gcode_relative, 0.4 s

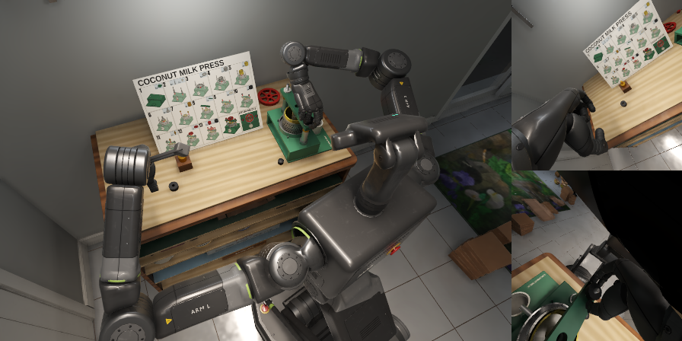R 376 -164 210, 0 0 -100, -100 3 0, 36, tips 15 22 125, 24 72 126, 6 72 126, -10 40 66, -21 39 59. L 373 369 320, -1 0 -100, -98 18 1, 21, tips 17 -22 107, 17 -72 108, 6 -43 74, -10 -40 66, -22 -39 60. Base. Camera -113 398 977, 45 -32 -83, -57 -82 1

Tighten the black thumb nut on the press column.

T1 G91 G1 X-0.2 Y-0.4 Z0.3 A-0.1 B-0.2 C-5.0 S23.3
T1 M100 (thumb) -0.1 5.7 -0.1
T1 M100 (index) 0.0 -5.8 0.0
T1 M100 (middle) 0.2 -7.8 0.0
T2 G91 G1 X0.0 Y0.0 Z0.0 A0.0 B0.0 C0.0 S20.7
